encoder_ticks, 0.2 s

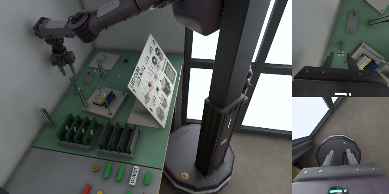R joints -2 15 -128 26 11 -15 -145, -41 -258 592, 0 0 -100, -100 0 0, 40. L joints 52 50 -50 39 -77 -21 36, 511 521 976, 0 0 -100, -52 -85 0, 42. Torso joints 940. Base. Camera -521 695 1724, 59 -37 -72, -59 -80 -8
2022,2217,588,2341,2176,1876,394,40,2641,2615,1482,2487,1176,1804,2461,42,940,0,0,2048

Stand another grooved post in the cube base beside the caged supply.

2023,2218,588,2342,2175,1876,394,40,2637,2615,1482,2490,1180,1805,2462,42,940,0,0,2048
